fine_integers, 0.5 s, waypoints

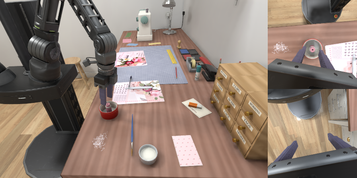R 387 55 1054, 0 0 -100, 0 100 0, 110. L 203 497 857, -4 -16 -99, -95 31 -1, 47. Camera 752 678 1277, -83 -8 -56, -5 100 -6
38695,5502,105446,1,-31388,37,11000,20297,49659,85691,17699,-24353,1562,4655

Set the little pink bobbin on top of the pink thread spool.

38678,5465,105482,2,-31406,12,11000,20168,49849,93429,17690,-24316,1447,10905
